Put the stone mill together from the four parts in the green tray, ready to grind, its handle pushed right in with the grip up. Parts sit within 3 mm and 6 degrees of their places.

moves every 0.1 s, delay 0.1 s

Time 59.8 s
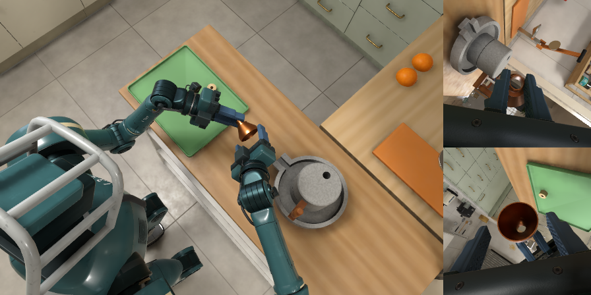C571 R519718333499556583436564457075e539700216 L514720343593530479535409524019e418763346

R500506510
R500506509
R500504505
hold
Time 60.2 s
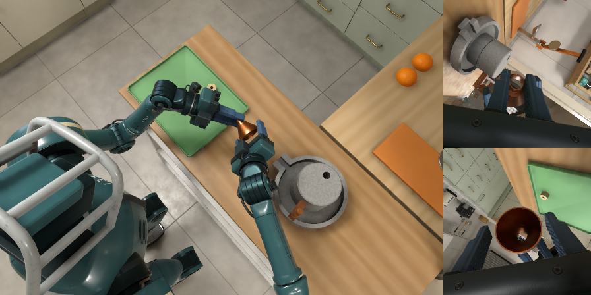C571 R519721336499556583436564457072e539701219 L514720343593530479535409524019e417763346

hold
R500500500500500500474
hold
hold
hold
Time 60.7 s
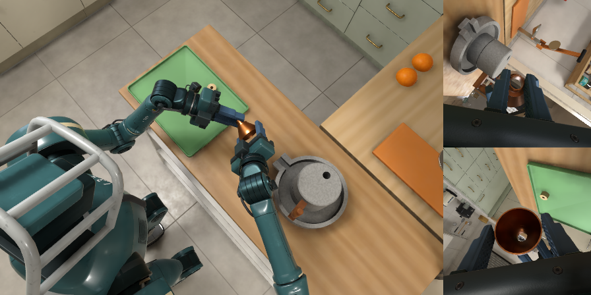C571 R519721336499556583436564457056e539701219 L514720343593530479534409524019e417763346

hold
hold
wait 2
L500500500500500500517
hold
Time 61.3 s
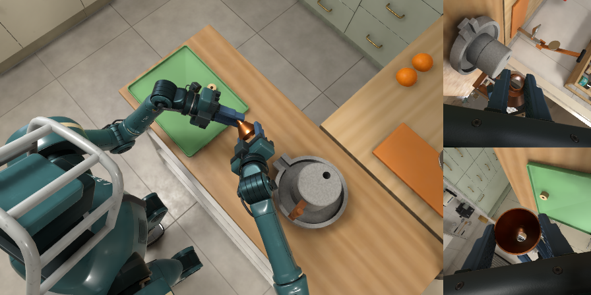C571 R519721336499556583436564457056e539701219 L514720343593530479534409524023e418763346

hold
hold
hold
hold
R507500490500500499500 L491497502
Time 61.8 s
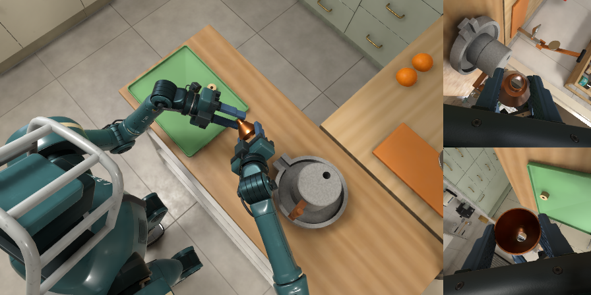C571 R519721336499556583436564457056e539701219 L514720343593530479534409524036e417763346

R515499480500500498500e498496477 L483494503
R519498479500500493500e498492475 L482494503
R520498484499500486500 L486496503
R520498488497501483500 L492498502
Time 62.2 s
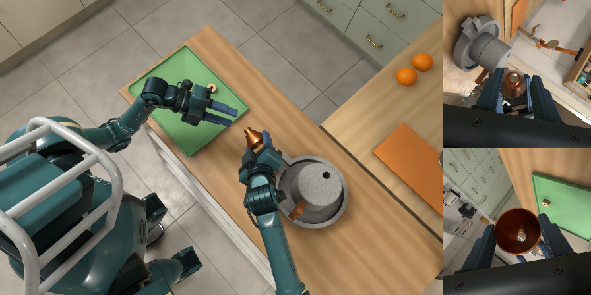C571 R526720328506556583444571456056e538699210 L507717344593530479534409524036e413763348

R518497491496501483500
R517498493496501483500 L500500500
R516498493495501483500
R516497494494500483500
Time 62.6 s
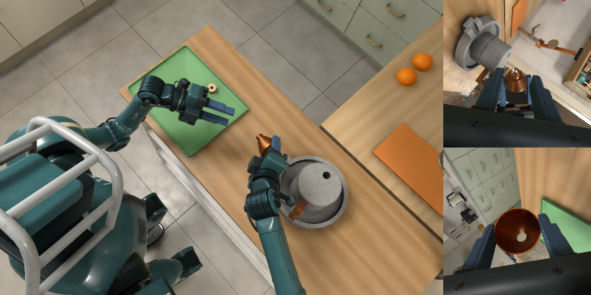C571 R534719324522558579463579452056e538696209 L506717345593530479534409524036e413763348

R516497494493500484500
R515498495493500485500
R514499495492500485500e501490503
R515498495491500484500e501488505 Le502500498
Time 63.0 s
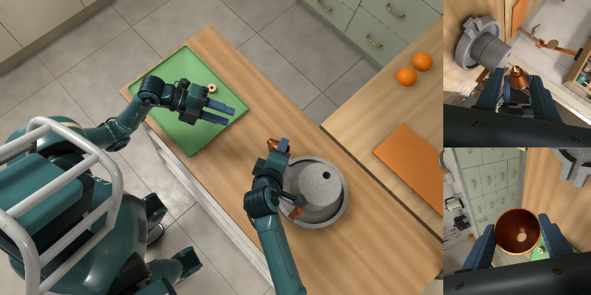C571 R541718322536560572483580442056e539693210 L506717345593530479534409524036e413763348

R515498495490501485500e501489506
R515499495490501486500
R515498495489500487500
R514499494488499487500
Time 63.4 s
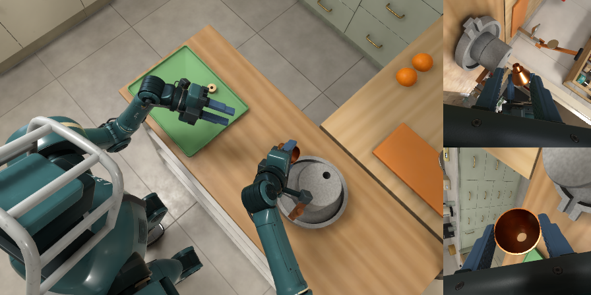C571 R547718320549561562500571430056e539689213 L506717345593530479534409524036e414763347

R514499494488500488500
R514499495487500488500
R514499496486499489500
R514500495486499490500e499488510 L500500500
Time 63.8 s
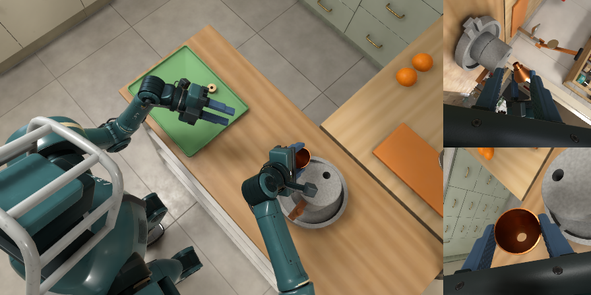C571 R554717317560563550512554417056e539685217 L506717345593530479534409524036e414763347

R514499495485500490500e499487511
R514500495485500491500e499489512
R514501496485499492500
R514501495484499493500
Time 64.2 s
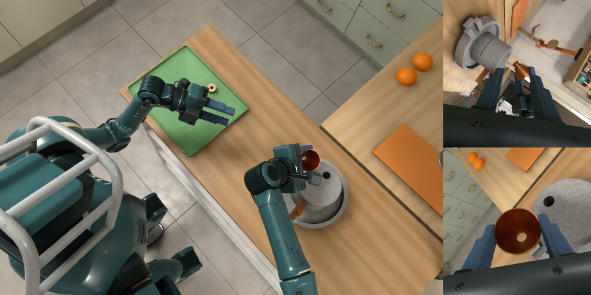C571 R560718315568564536520532407056e538680222 L506717345593530479534409524036e413763347

R514501495483499494500
R514502496483499495500
R515503496483499495500
R515505496483498496500
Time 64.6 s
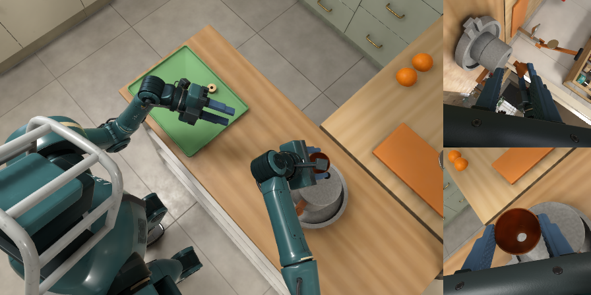C571 R566719313572566520523505403056e538677228 L506717345593530479534409524036e413763347

R515507496484498497500
R515512497486499498500
R513515498488499499500
R508511499
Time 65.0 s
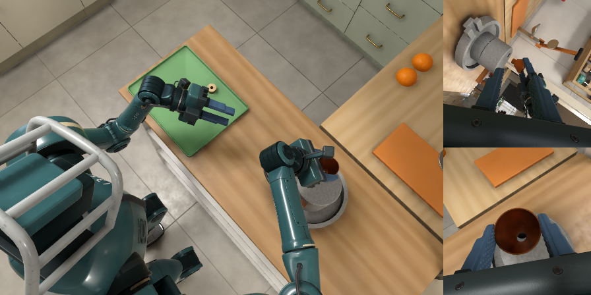C571 R573724312574567507525482405056e537677233 L506717345593530479534409524036e413763347

R503504500498500500500
hold
hold
hold
R501501501
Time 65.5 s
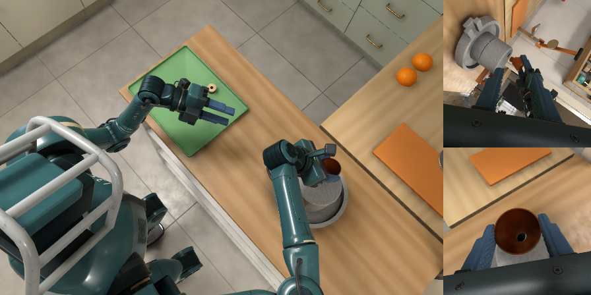C571 R574725312574567506525481405056e537678234 L506717345593530479534409524036e413763347

R503503501501500500500
R504504501
R504503501
R502503501
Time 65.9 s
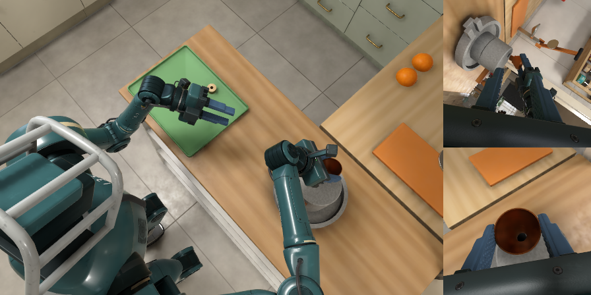C571 R575726312574567506525482405056e537679234 L506717345593530479534409524036e413763347

R501505501
R500504501e499498502
R499502502
R499501503502499501500
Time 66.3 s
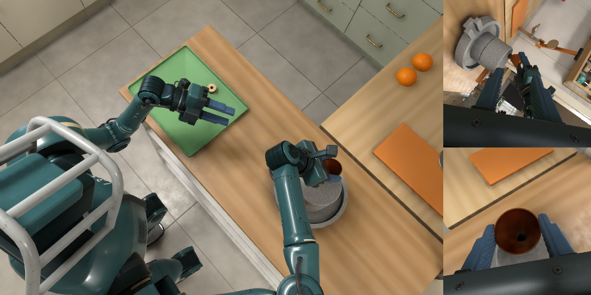C571 R575728313574567507525482405056e537678235 L506717345593530479534409524036e414763347

R499501502503500501500
R500502500505500501500
R500503499507500502500
R500504498508500503500
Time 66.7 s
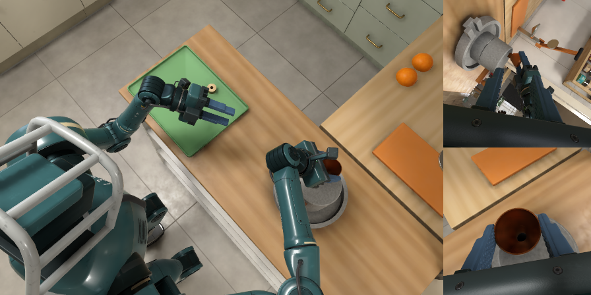C571 R575729313573568511525489404056e538680232 L506717345593530479534409524036e414763347

R500504498508499503500
R499504498506499502500
R499504498505500501500
R500504498504500501500
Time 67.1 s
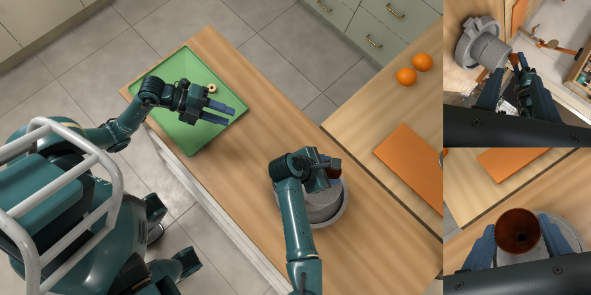C571 R576730311571568518526499403056e539682227 L506717345593530479534409524036e414763347

R500505499
R500505499501500501500
R500502500
hold
